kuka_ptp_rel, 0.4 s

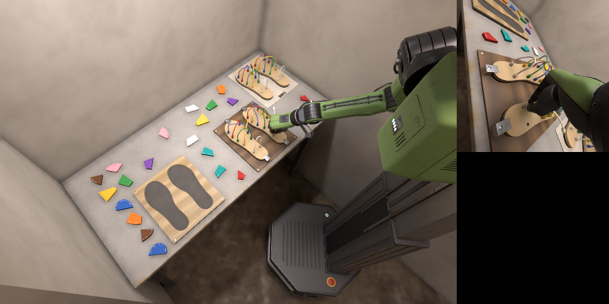R joints -27 24 97 -31 13, 332 -329 60, 7 -22 -97, 100 3 7, 0, tips 14 39 124, 17 53 126, 6 44 66, -10 42 59. Torso joints 916. Base. Camera 468 384 1105, 5 -49 -87, -99 -11 1

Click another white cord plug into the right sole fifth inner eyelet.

PTP_REL {A1 0.66, A2 0.10, A3 -0.15, A4 -2.61, A5 7.28}
